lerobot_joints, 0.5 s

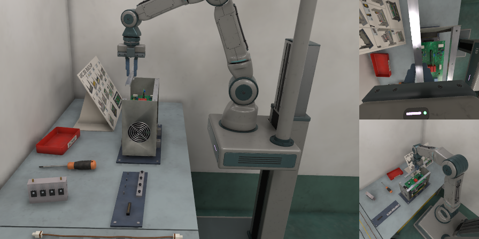R joints 10 15 -3 101 1 64 76, 516 -104 291, 0 0 -100, -100 0 0, 18. Torso joints 505. Base. Camera 388 1250 639, -6 -92 -38, -100 4 6
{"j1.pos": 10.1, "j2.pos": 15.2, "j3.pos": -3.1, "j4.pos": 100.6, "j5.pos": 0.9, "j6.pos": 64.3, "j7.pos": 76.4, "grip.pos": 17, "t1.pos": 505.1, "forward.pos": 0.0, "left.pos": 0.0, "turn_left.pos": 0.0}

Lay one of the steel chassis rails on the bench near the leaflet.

{"j1.pos": 20.1, "j2.pos": 18.3, "j3.pos": -3.3, "j4.pos": 96.3, "j5.pos": 0.9, "j6.pos": 65.4, "j7.pos": 66.4, "grip.pos": 12, "t1.pos": 504.6, "forward.pos": 0.0, "left.pos": 0.0, "turn_left.pos": 0.0}
